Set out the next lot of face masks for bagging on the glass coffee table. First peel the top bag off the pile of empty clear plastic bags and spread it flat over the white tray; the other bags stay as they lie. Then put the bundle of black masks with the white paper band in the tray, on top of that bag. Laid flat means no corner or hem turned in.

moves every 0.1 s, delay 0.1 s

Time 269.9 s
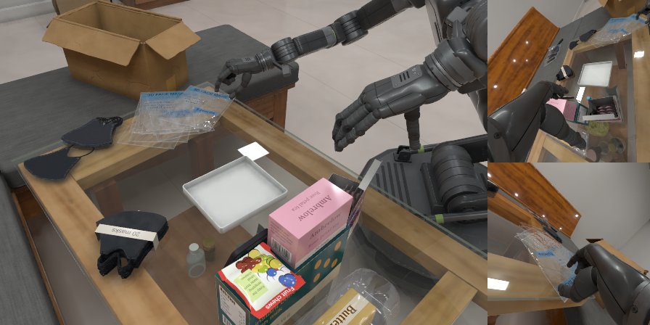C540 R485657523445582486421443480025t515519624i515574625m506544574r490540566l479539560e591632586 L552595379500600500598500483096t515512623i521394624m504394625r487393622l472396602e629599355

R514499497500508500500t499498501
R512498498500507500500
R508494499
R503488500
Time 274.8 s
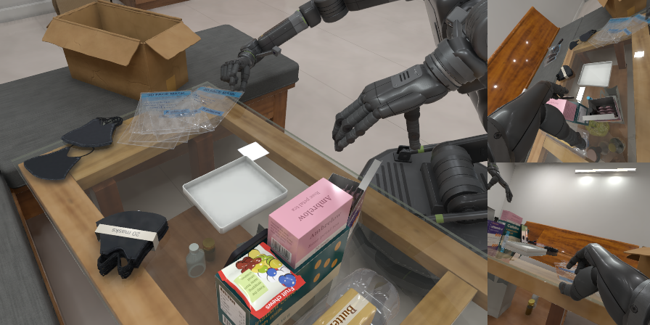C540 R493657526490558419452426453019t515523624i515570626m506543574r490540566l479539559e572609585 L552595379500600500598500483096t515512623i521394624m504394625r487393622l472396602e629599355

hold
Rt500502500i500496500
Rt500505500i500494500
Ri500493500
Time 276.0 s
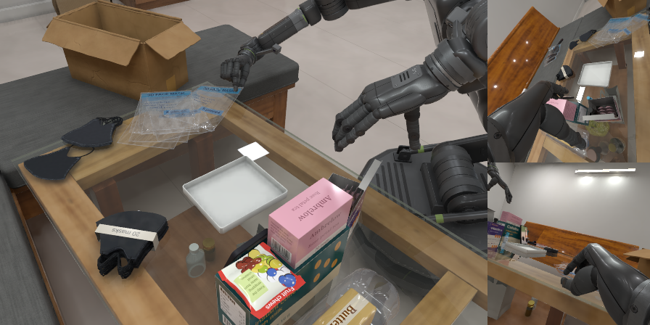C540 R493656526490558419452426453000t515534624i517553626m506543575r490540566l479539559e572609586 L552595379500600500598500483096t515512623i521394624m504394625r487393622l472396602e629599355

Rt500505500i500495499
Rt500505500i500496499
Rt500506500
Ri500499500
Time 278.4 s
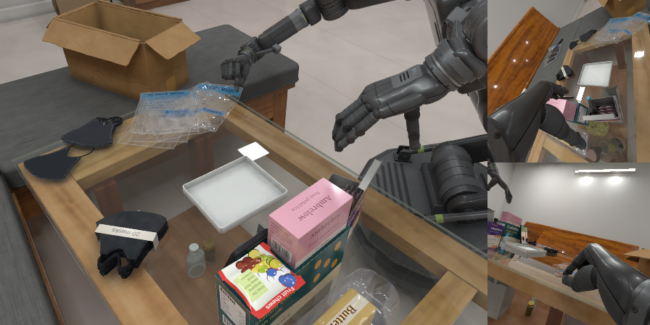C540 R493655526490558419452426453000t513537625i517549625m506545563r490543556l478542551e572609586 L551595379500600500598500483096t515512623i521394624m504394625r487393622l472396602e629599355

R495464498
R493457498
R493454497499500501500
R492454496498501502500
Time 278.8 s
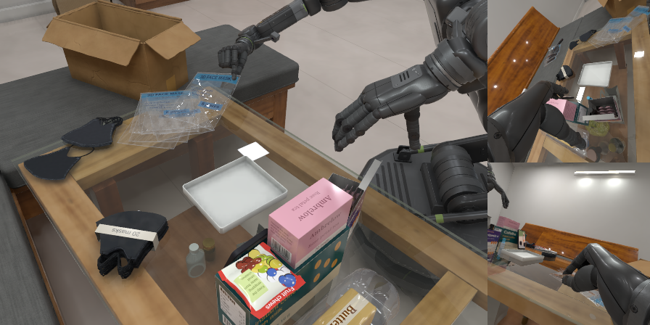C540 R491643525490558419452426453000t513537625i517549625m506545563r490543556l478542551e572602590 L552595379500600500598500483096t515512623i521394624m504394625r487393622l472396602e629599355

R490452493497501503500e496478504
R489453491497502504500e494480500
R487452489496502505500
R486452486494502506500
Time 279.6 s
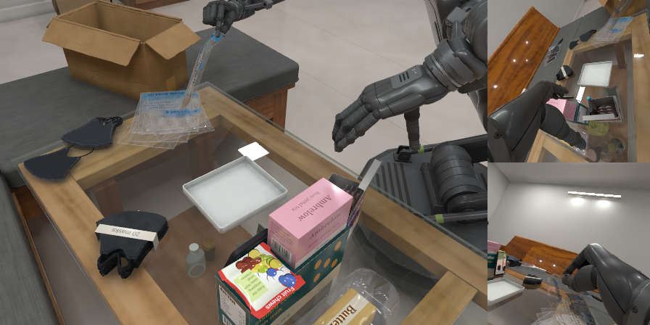C540 R480606516479546414460416464000t513537625i517549625m506545563r490543556l478542551e568589590 L551595379500600500598500483096t515512623i521394624m504394625r487393622l472396602e629599355

R492474491496502504500
R495484495t504517495
R498492498
hold
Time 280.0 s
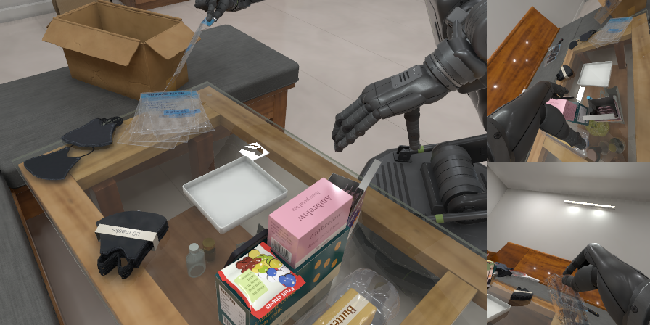C540 R476595512475541412464412469000t512537625i517549625m506545563r490543556l478542551e566587587 L552595379500600500598500483096t515512623i521394624m504394625r487393622l472396602e629599355

hold
hold
hold
hold
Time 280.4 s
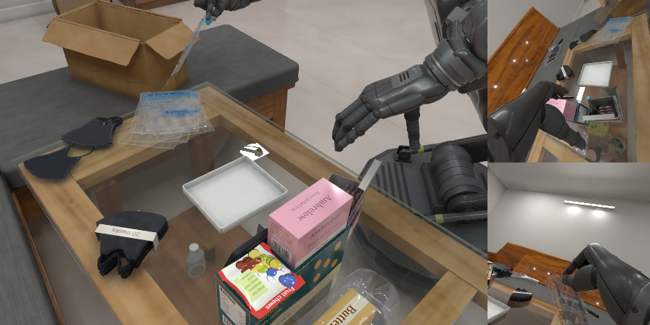C540 R475594512475541412464412470000t512538625i517549625m506545563r490543556l478542551e566587587 L552595379500600500598500483096t515512623i521394624m504394625r487393622l472396602e629599355

hold
hold
hold
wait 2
Re500510498
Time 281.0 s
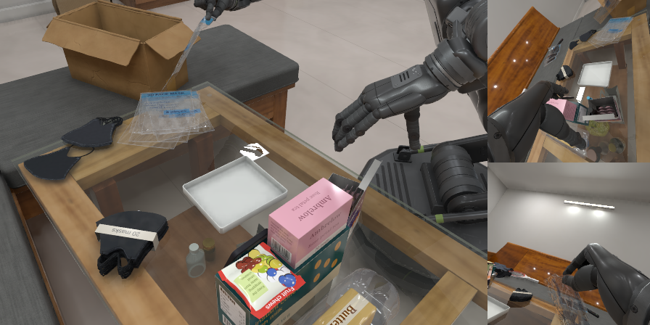C540 R475594512475541412464412470000t512538625i517549625m506545563r490543556l478542551e566587587 L551595379500600500598500483096t515512623i521394624m504394625r487393622l472396602e629599355

Re501518497
Re502522496
Re501521494
Re501521493
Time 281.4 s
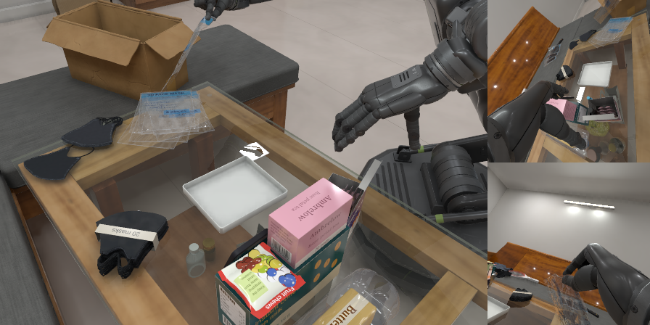C540 R475594512475541412464412469000t512538625i517549625m506545563r490543556l478542551e566592586 L551595379500600500598500483096t515512623i521394624m504394625r487393622l472396602e629599355

Re501521492
Re501521490
R502499500e500520489
Re500519488
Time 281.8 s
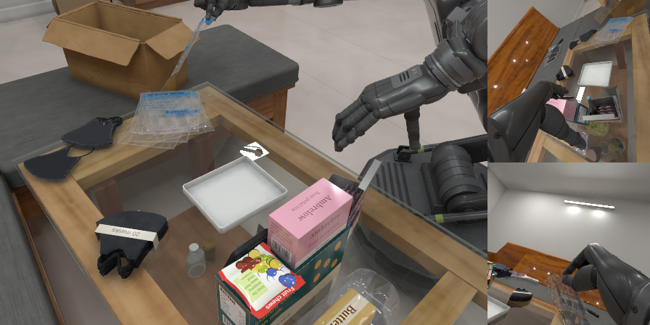C540 R475594512475541412464412470000t512538625i517549625m506545563r490543556l478542551e567601584 L551595379500600500598500483096t515512623i521394624m504394625r487393622l472396602e629599355

R501499500500500501500e500519486
Re499518484
R502499494e500516487
R504499485500502500500e501512491
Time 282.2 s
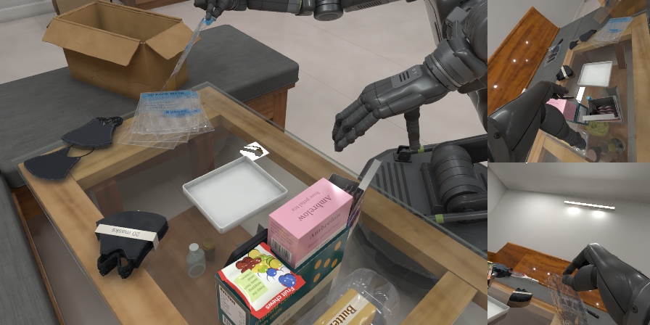C540 R475594512475540412465412470000t512538625i517549625m506545563r490543556l478542551e568608579 L551595379500600500598500483096t515512623i521394624m504394625r487393622l472396602e629599355

R507500470500504500500
R508499458500506500500
R510500449500507500500
R510500446500507500500
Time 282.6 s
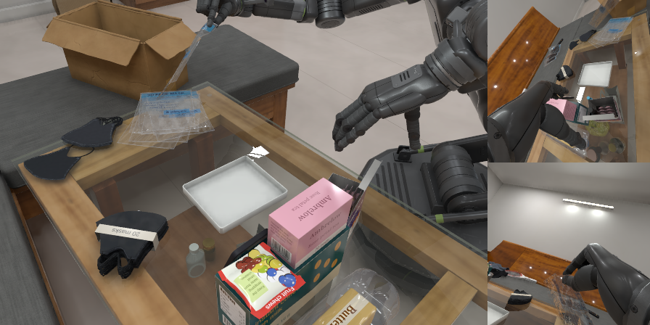C540 R477595499470541414463412471000t512538625i517549625m506545563r490543556l478542551e569613576 L552595379500600500598500483096t515512623i521394624m504394625r487393622l472396602e629599355

R511500443500507500500
R510500443500507500500
R511500441500508501500
R511500442500508501500
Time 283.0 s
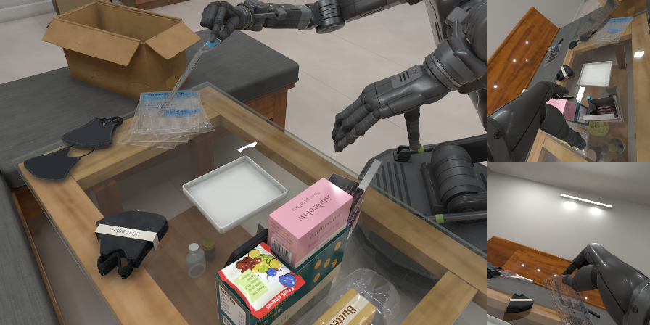C540 R481595476462541417460412475000t513538625i517549625m506545563r490543556l478542551e567615570 L552595379500600500598500483096t515512623i521394624m504394625r487393622l472396602e629599355

R511500443500508500500
R510500443500508500500
R510500443500508500500e485485465
R510501443500507500500e486484460
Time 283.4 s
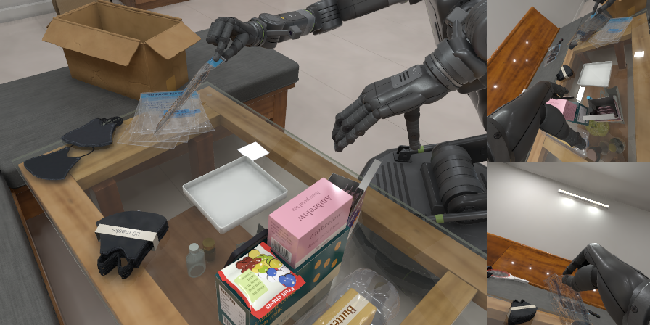C540 R484596453453541422458412480000t513538625i517549625m506545563r490543556l478542551e562612560 L552595379500600500598500483096t515512623i521394624m504394625r487393622l472396602e629599355

R511505448500507500500e488484460
R512514452500506500500e492487461
R512525466500505500500e497495470
R512533479e503509479
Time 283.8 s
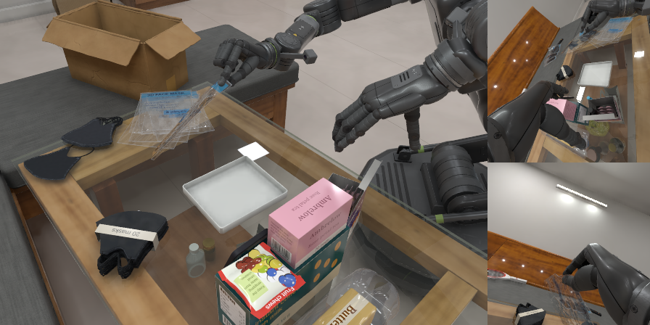C540 R488600432446541426456412483000t513538625i517549625m506545563r490543556l478542551e557606545 L552595379500600500598500483096t515512623i521394624m504394625r487393622l472396602e629599355

R512538491e509521488
R515539494e512526491
R518536494e513525492
R521535493e513523492
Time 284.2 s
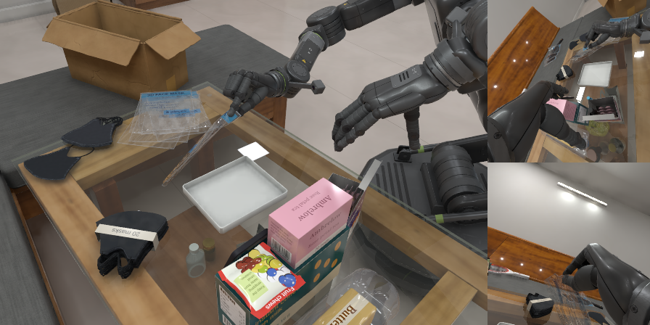C540 R493616428445541427456412484000t513538625i517549625m506545563r490543556l478542551e560612539 L551595379500600500598500483096t515512623i521394624m504394625r487393622l472396602e629599355

R522533493
R522530492
R522529492
R521527493
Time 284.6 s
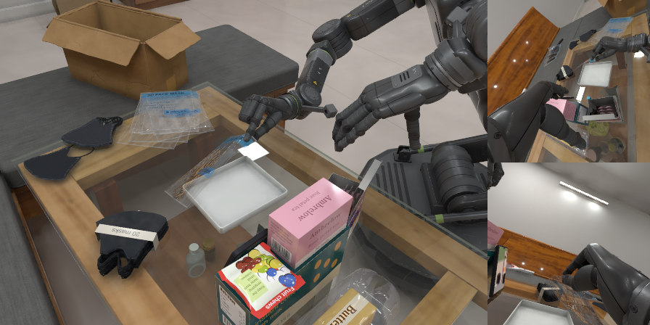C540 R501629424445541427456412484000t513538625i517549625m506545563r490543556l478542551e565621537 L552595379500600500598500483096t515512623i521394624m504394625r487393622l472396602e629599355

R520527494
R518526494
R517524494
R517522494501500499500
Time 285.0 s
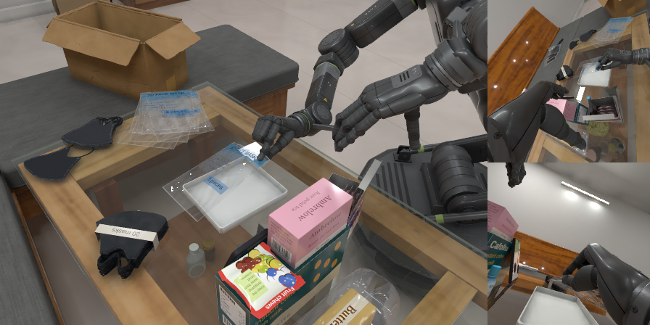C540 R509640421445541427456412484000t513538625i517549625m506545563r490543556l478542551e570628534 L552595379500600500598500483096t515512623i521394624m504394625r487393622l472396602e629599355

R515517495501500497500
R512512496502500494500
R509507497502500493500
R507505498503500493500
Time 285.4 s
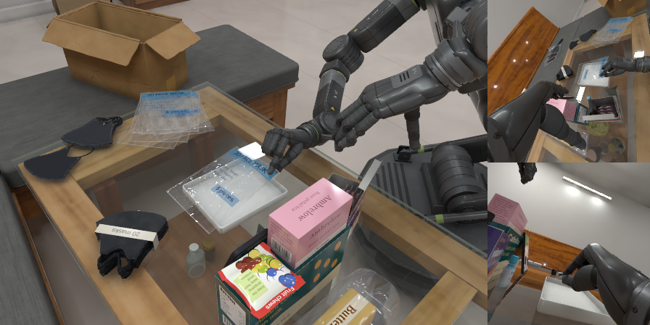C540 R514647419447545428451415482000t513538625i517549625m506545563r490543556l478542551e574632532 L552595379500600500598500483096t515512623i521394624m504394625r487393622l472396602e629599355

R506503498502500494500
R506503498502500494500
R506503498502500494500
R506503498502500494500
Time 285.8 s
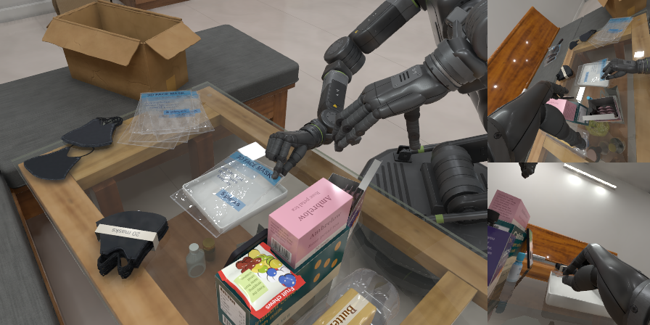C540 R517650418452552429444420480000t513538625i517549625m506545563r490543556l478542551e575633532 L552595379500600500598500483096t515512623i521394624m504394625r487393622l472396602e629599355

R506503498502500494500
R506504498503500494500
R506503498503500494500
R506503498502500494500
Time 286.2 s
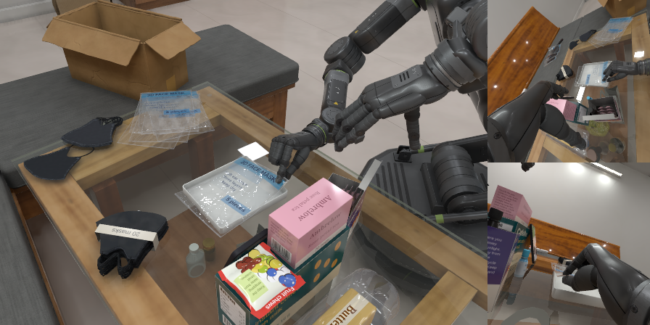C540 R519652418456558431437425477000t513538625i517549625m506545563r490543556l478542551e575633532 L552595379500600500598500483096t515512623i521394624m504394625r487393622l472396602e629599355

R505502499501500496500
R503501500501500498500
hold
hold
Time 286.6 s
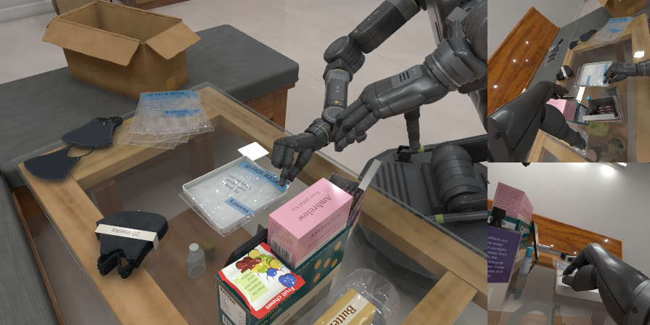C540 R520653417459561432434429476000t513538625i517549625m506545563r490543556l478542551e575632532 L552595379500600500598500483096t515512623i521394624m504394625r487393622l472396602e629599355

hold
hold
R500498501
R499497501
hold
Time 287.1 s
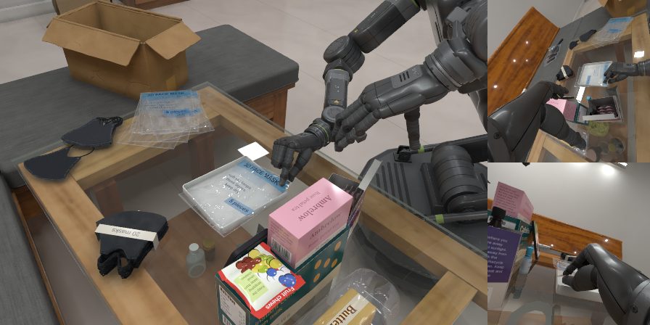C540 R520653417459561432434429476000t513538625i517549625m506545563r490543556l478542551e575632532 L552595379500600500598500483096t515512623i521394624m504394625r487393622l472396602e629599355

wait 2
Rt503515495i502487495
R500498500t503508497i501495498m500499503r500499502l500499501
R499497500t503495499i499510501m500498507r500498506l501498506
R499496499t502488499i498517501m500500508r500499506l500499505
R499496500t503488499i498523501m500500506r500499504l500499504
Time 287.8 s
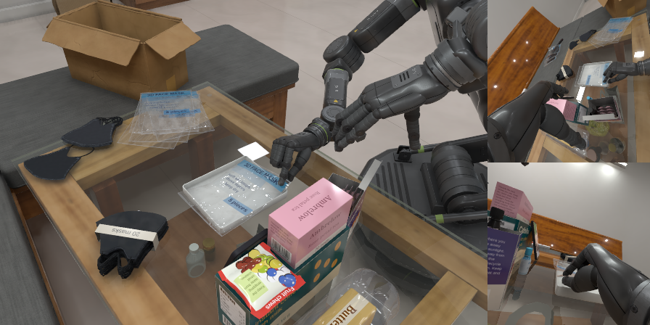C540 R520653417459561432434429476000t513536625i517549625m506544566r490542558l478540553e574632532 L552595379500600500598500483096t515512623i521394624m504394625r487393622l472396602e629599355

R499496500i498517500m500500505r500500502
R498496500t500496500i499506499r500500502l500500502
R498496499i500500499r500500502l501500502
R498496500r500500502
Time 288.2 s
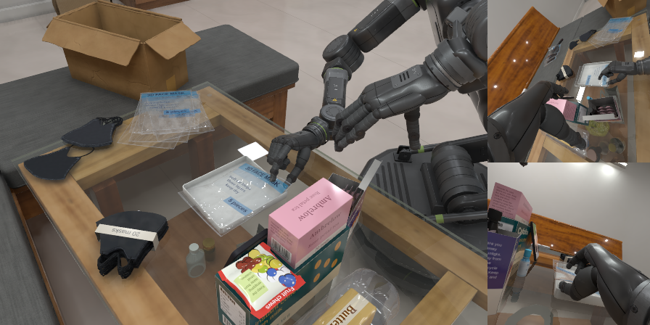C540 R519652417459561432434429476018t515524624i515571626m506543574r490541563l478539557e574631531 L552595379500600500598500483096t515512623i521394624m504394625r487393622l472396602e629599355

R500497501l501500501
R507497505r500499501l500500501
R516498511r500499501e500503513
R523496518e503507522
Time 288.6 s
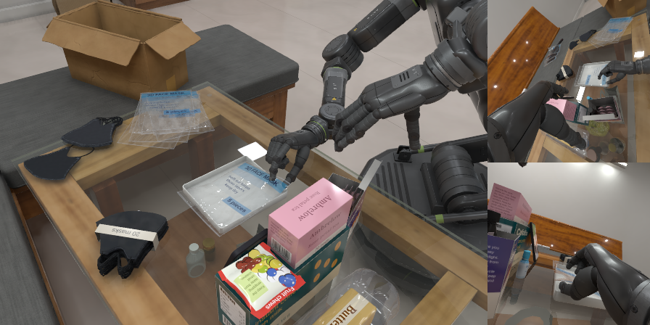C540 R519651417459561432434429476018t515524624i515569625m506543574r490541565l479539559e574631532 L551595379500600500598500483096t515512623i521394624m504394625r487393622l472396602e629599355

R524492525501500500500e507511528
R519484535502499500500e503504539
R514476544503498500500e493490547 L500498501
R511471550504498501500e488479553 L493497505
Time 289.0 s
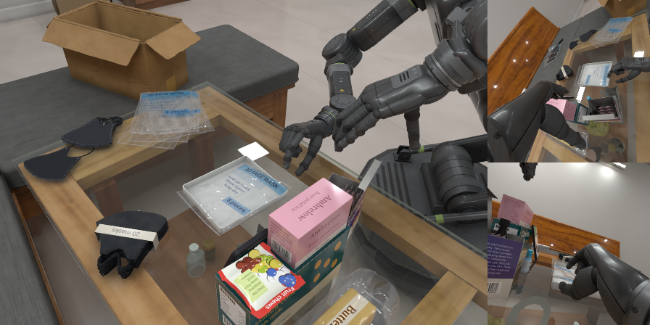C540 R528648426459562433434430475018t515524624i515569625m506543574r490540566l478539559e575634543 L552595379500600500598500483096t515512623i521394624m504394625r487393622l472396602e629599355

R512471551505498501500e489475552 L485497509
R511471551505498500500e492471552 L476496514
R511471551505497500500e495468551 L470494517
R511470551505497500500e498465551 L467493519
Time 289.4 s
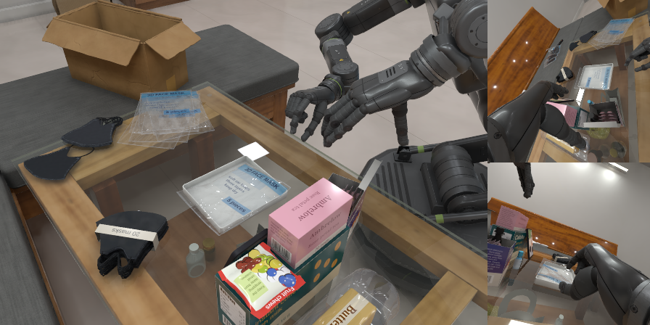C540 R532637447461566436435431469018t515524624i515569625m506543574r490540566l478539559e571625564 L546594382500600500598500483096t515512623i521394624m504394625r487393622l472396602e624595353

R511470551505498500500e502463551 L467494519
R511470551504498500500e507461550 L467494519
R511470551504498500500e513458550 L467493519
R511473548504498500500e518459546 L467493519
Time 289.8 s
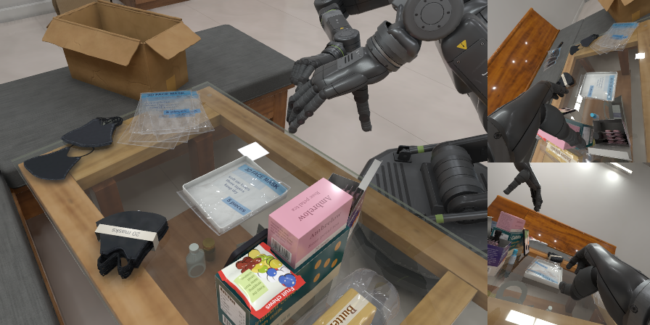C540 R536626467462570439436433462018t515524624i515569625m506543574r490540566l478539559e572611585 L532592389501600500598499483096t515512623i521394624m504394625r487393622l472396602e612586351

R510474543504498500500 L469493518
R508481534503498500500 L475495515
R505486524502499500500 L482496510
R503492513 L490497506
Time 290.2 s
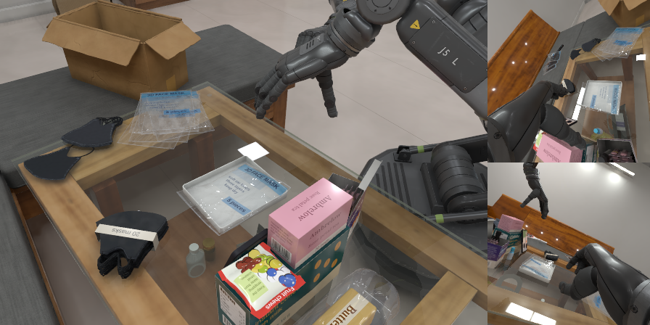C540 R540617484464573442437435458018t515524624i515569625m506543574r490540566l478539559e580596601 L520590396501600500598499483096t515512623i521394624m504394625r487393622l472396602e601577352

hold
hold
hold
hold
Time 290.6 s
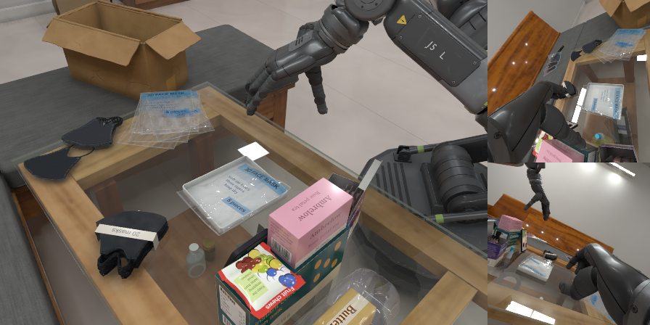C540 R541615487464574443437435457018t515524624i515569625m506543574r490540566l478539559e583594604 L517590397500600500598500483096t515512623i521394624m504394625r487393622l472396602e599576352

hold
R501500501 L502497501
hold
L502497501
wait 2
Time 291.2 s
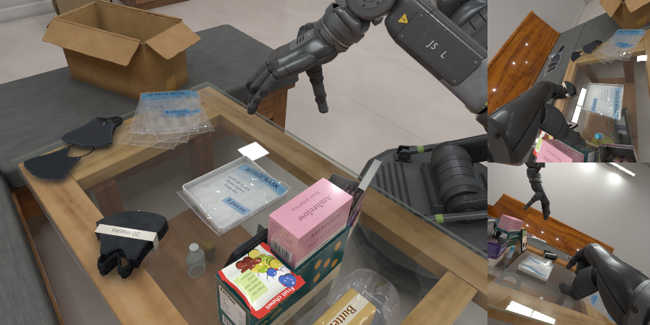C540 R541615487464574443437435457018t515524624i515569625m506543574r490540566l478539559e583594604 L517590397500600500598500483096t515512623i521394624m504394625r487393622l472396602e599576352

hold
Li500499500
Lt500505498i500493497m500497498r500499500
Lt500513493i500485492m500489494r500493496l500497498
Lt500519488i500480487m500483489r500487492l499491494
Lt500518487i500482486m500484488r500485489l498483486
Lt499512490r500485488l498483484
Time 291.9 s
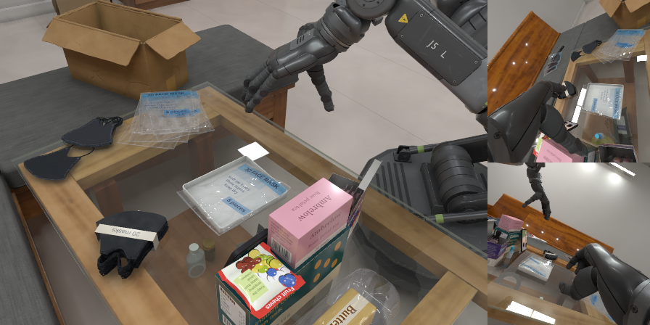C540 R541616487464574443437436457018t515524624i515569625m506543574r490540566l478539559e583594604 L517590397500600500598500483096t515525617i521381618m504383619r487386618l472393600e599576352

Lt500505494i500494494m500492493
Lt500502497r500493494l499495494
hold
hold
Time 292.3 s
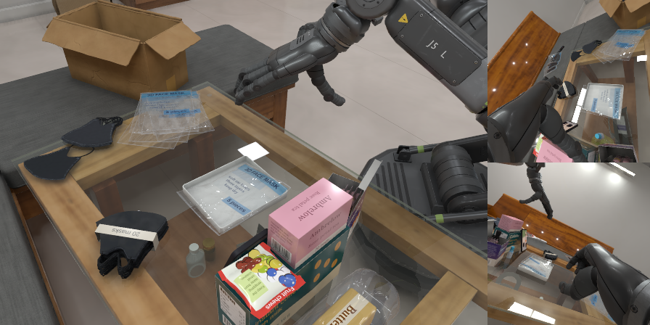C540 R541616487464574443437435457018t515524624i515569625m506543574r490540566l478539559e583594604 L517590397500600500598500483096t515536606i521370608m504371609r487371606l470376585e599576352

hold
L501499500
hold
L500500499
L499500499
L499501498
